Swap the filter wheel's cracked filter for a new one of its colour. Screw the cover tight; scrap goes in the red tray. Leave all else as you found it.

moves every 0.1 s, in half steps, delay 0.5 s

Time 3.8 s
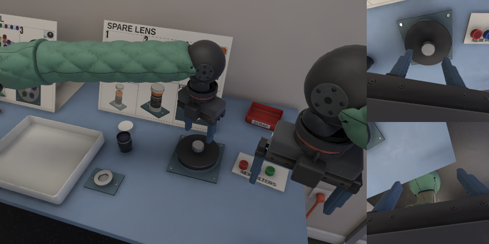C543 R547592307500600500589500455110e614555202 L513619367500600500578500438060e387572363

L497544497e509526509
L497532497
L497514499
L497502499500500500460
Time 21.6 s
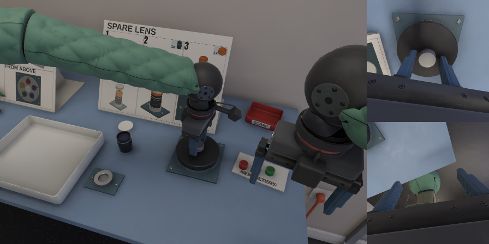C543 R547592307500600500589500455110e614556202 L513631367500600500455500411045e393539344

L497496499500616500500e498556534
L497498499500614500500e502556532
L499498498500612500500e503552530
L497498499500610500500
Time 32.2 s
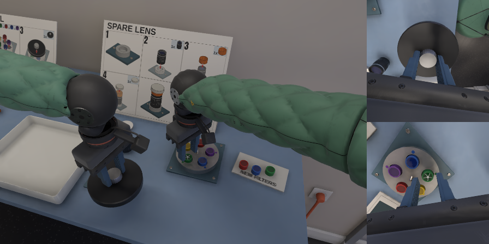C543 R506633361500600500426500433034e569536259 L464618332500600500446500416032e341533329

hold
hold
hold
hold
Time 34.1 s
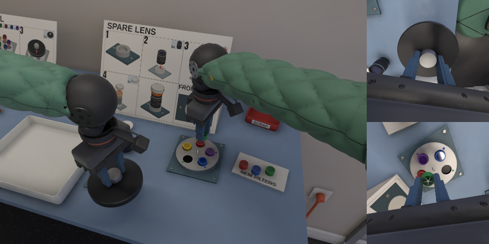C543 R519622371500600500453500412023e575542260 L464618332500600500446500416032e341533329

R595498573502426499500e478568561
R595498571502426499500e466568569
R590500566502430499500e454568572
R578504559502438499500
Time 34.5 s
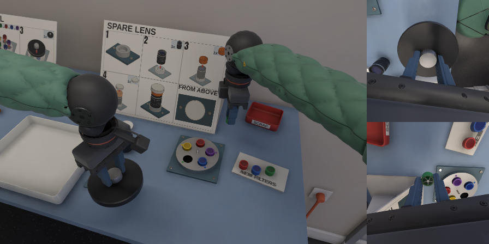C543 R539622388500600499508499400023e579556267 L464618332500600500446500416032e341533328

R564512548501448497500
R539520528503468497500
R514524507503488497500
R501514497
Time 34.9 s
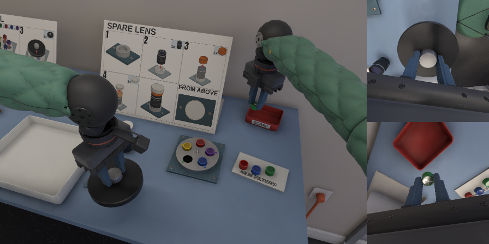C543 R561622405499600499562500421023e576569278 L464618332500600500446500416032e341533328

hold
hold
hold
R496504491
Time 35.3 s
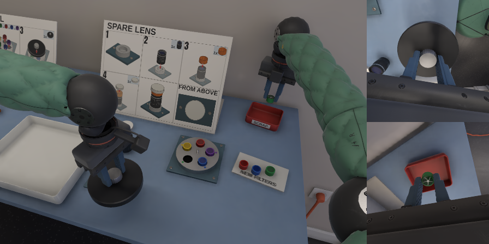C543 R575625415500600499586500449023e569579288 L464618332500600500446500416032e341533328

R492512484
R493522479
R493532479
R494536487
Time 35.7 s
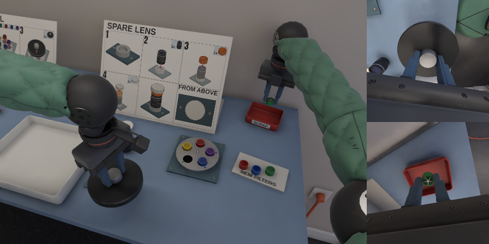C543 R575627416501600500587500450023e569579288 L464618332500600500446500416032e341533328

R497536495
R498528496
R500522496
R500508496
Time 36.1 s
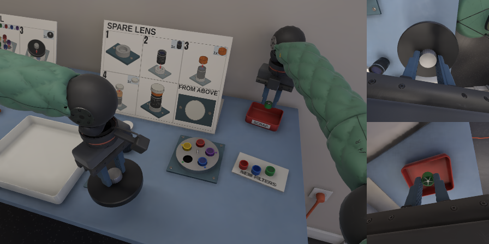C543 R574630413501600500587499450023e573579286 L464618332500600500446500416032e341533328

R500500496501500502517
hold
R501498497
hold
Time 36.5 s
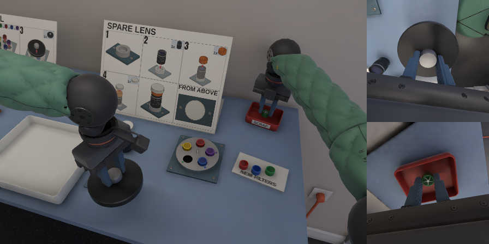C543 R573639412501600500587499450023e576582284 L464618332500600500446500416032e341533328

hold
hold
R500482496
R500464496
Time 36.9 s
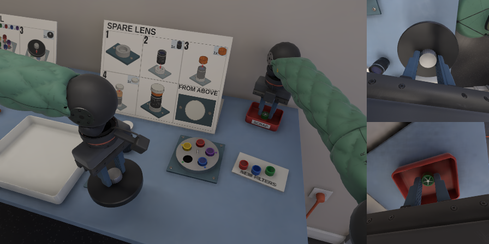C543 R573640412500600500587500450036e577583284 L464618332500600500446500416032e341533328

R498438492500504500500e474486514
R497424484500510500510e477474508
R493428457500532500500
R490446430500556500500e530456455
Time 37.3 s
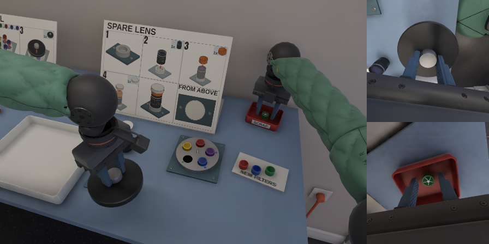C543 R573640412500600500587500450040e577583284 L464618332500600500446500416032e341533328

R489470410500572500500e539448438
R486488398500582500500e544452429
R484496395500586500500e545460426
R481498392499590503500e540460424
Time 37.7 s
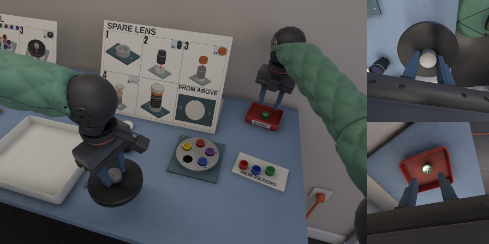C543 R572627410500600500583500444041e575577283 L464618332500600500446500416032e341533328

R482498389499592503500e533458423
R481498383498594501500e529458420
R481500388498590501500e522460424
R483508397501584502500e521474435
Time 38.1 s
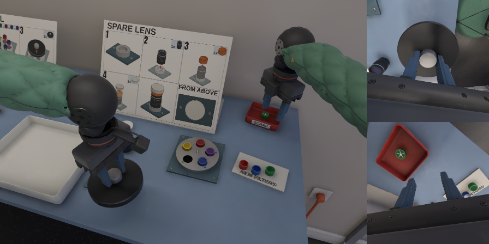C543 R569622390501600501541500409050e585563266 L464618332500600500446500416032e341533328

R486516418501568502500e523496454
R492526455498538501500
R498528486
R501518497498502501500
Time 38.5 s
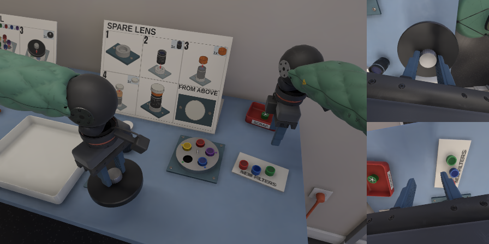C543 R564622367501600500473500404050e594552246 L464618332500600500446500416032e341533328

hold
hold
hold
hold
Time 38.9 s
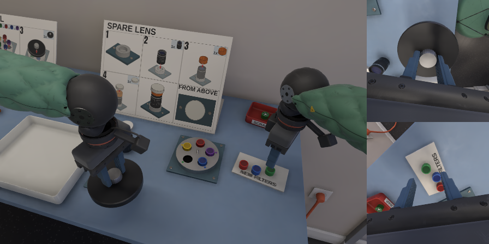C543 R562626353500600500438501422050e598547233 L464617332500600500446500416032e341533328

R499498498
R497498499
R497498499
hold
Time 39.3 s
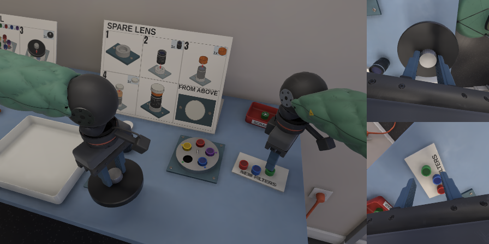C543 R562628353500600500437500422050e599548233 L464618332500600500446500416032e341533328

hold
R502512499500500500487
R503526503e513536523
R503538503e522552523
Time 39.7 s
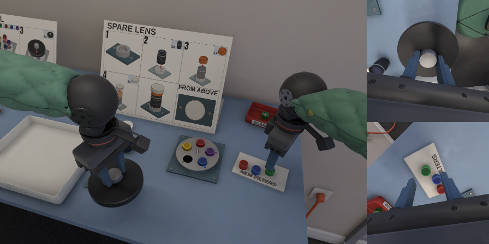C543 R562628353500600500437500422050e599548233 L464618332500600500446500416032e341533328

R505544502e519548522
R502536499
R499522498
R497510497
hold
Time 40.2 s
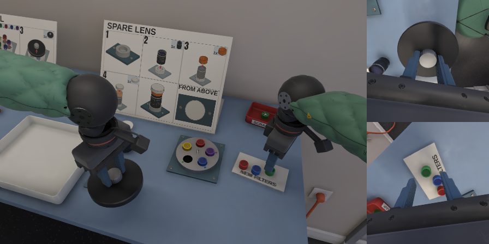C543 R562631353500600500437500422044e600551235 L464618332500600500446500416032e341533328

R499498498
hold
R502498499500500500463
R499496498
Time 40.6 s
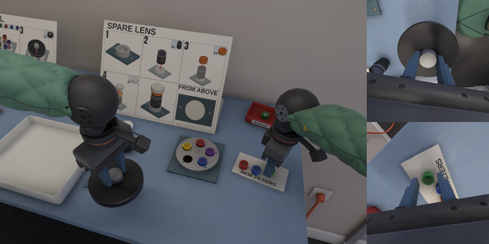C543 R563639354500600500437500422037e603557236 L464618332500600500446500416032e341533328

hold
R499496498
hold
hold
R499494498
